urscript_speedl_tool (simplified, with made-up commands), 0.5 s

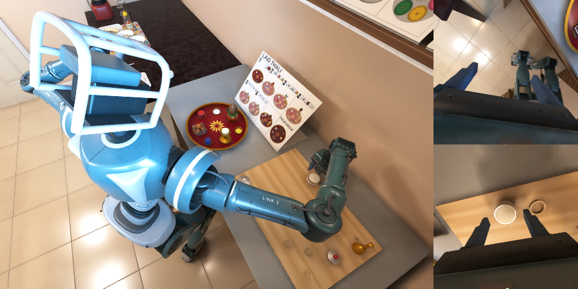R 410 783 377, -1 100 0, 45 1 -90, 70. L -423 610 689, 0 100 0, 85 0 -52, 110. Base. Camera 848, -1 82 57, 100 1 0

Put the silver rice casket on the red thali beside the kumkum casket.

right: speedl(in_tool([-0.002, -0.002, 0.053, 0.00, 0.00, 0.00]), a=5)
right: rq_move(94)
left: speedl(in_tool([0.000, 0.000, 0.000, 0.00, 0.00, 0.00]), a=5)
left: rq_move(0)
set_base([0.000, 0.000, 0.000])
